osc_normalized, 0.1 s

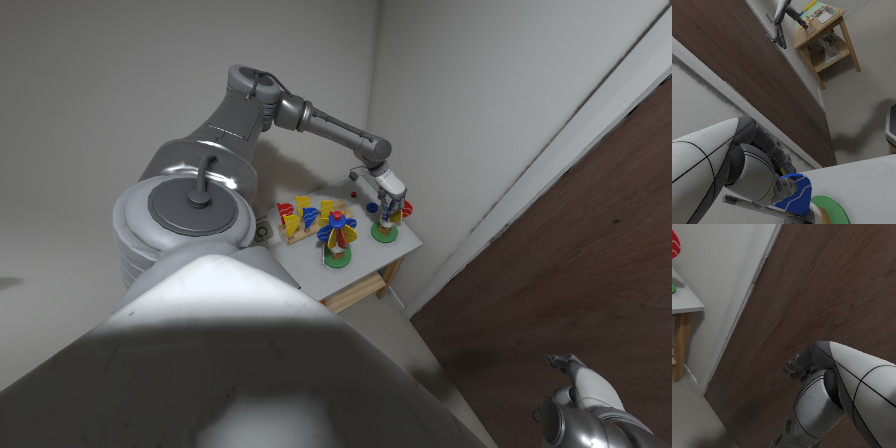R 409 -264 1020, 0 0 -100, 100 0 0, 104, tips 9 -10 133, 25 112 135, 7 113 135, -11 113 131. L 612 272 985, 8 -2 -100, -12 99 -3, 2, tips 17 -42 134, 25 -61 136, 6 -59 134, -11 -43 71. Base. Head 43 54. Camera 108 52 1602, 43 40 -81, 69 -73 0

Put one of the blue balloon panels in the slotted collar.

[0.000, 0.000, 0.000, 0.000, 0.000, 0.000, -1.00, 0.000, 0.000, 0.000, 0.000, 0.000, 0.000, 0.000, 0.000, 0.000, 0.000, 0.000, 0.000, 0.000, -0.003, 0.046, 0.000, 0.000, 0.000, 0.96, -0.002, 0.010, 0.003, 0.001, -0.009, 0.002, 0.000, 0.000, 0.000, 0.000, 0.000, 0.000, 0.000, 0.000, 0.000, 0.000, 0.000]
